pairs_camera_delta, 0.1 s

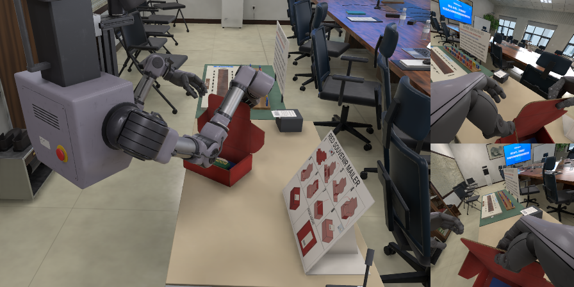R 73 -157 1577, -67 47 57, 49 -30 82, 2, tips 15 35 124, 21 52 126, 5 52 125, -11 51 122, -28 49 108. L -67 -209 1667, 59 80 -11, -60 34 -72, 48, tips 15 -15 125, 23 -78 125, 5 -78 126, -14 -78 122, -35 -78 109. Base. Camera 1664, 1 -88 -47

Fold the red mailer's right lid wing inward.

R: position x=+14 y=-25 z=-22 rotation rx=+0.1 ry=-0.1 rz=+0.1 grip=+1 thumb thumb_x=+0 thumb_y=+0 thumb_z=-1 index index_x=+0 index_y=+2 index_z=+0 middle middle_x=+0 middle_y=+2 middle_z=+0 ring ring_x=+0 ring_y=+2 ring_z=-1 little little_x=+0 little_y=+3 little_z=+0 | L: position x=+32 y=-27 z=-31 rotation rx=-0.8 ry=+0.6 rz=+1.7 grip=-15 thumb thumb_x=+0 thumb_y=-9 thumb_z=-1 index index_x=+0 index_y=+4 index_z=-1 middle middle_x=+0 middle_y=+2 middle_z=-1 ring ring_x=+0 ring_y=+1 ring_z=+0 little little_x=+0 little_y=+1 little_z=+0 | base forward=+0 left=+0 turn_left=+0.0
